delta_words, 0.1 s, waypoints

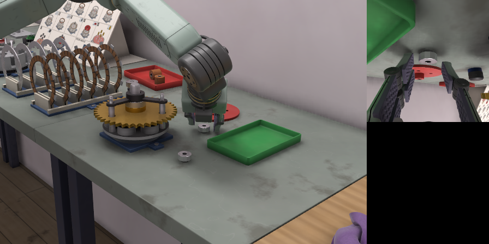R 50 387 974, 5 68 73, -100 0 6, 41. Base. Camera 417, 1 38 93, 100 -1 0

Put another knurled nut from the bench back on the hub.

R up 36 tipnear 4 B500500500
